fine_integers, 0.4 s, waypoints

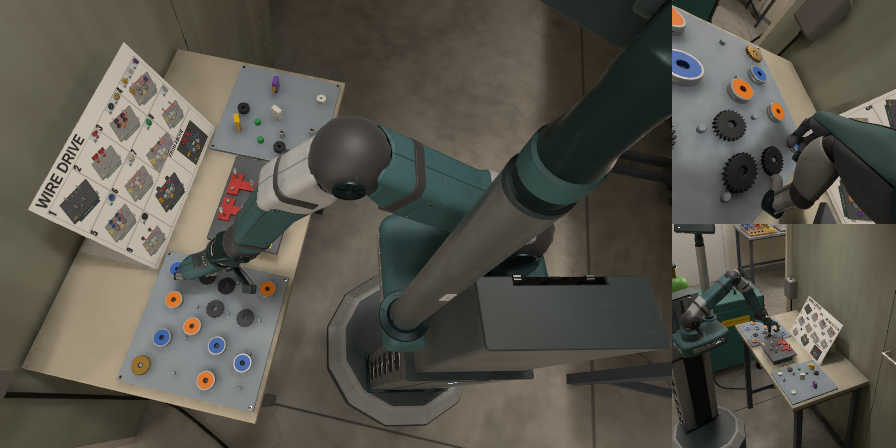R 86 576 879, 18 3 -98, -18 98 -1, 30, tips 16 16 107, 16 78 107, 6 44 74. Base. Camera -196 330 1827, 39 -5 -92, -2 -100 5
8578,57616,87912,-2673,29510,142,2980,1614,1575,10718,1607,7752,10705,622,4357,7399,0,0,0

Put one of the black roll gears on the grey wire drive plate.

8361,57965,85867,-3034,29291,265,2964,1647,1564,10661,1607,7766,10710,621,4435,7414,8,1,0
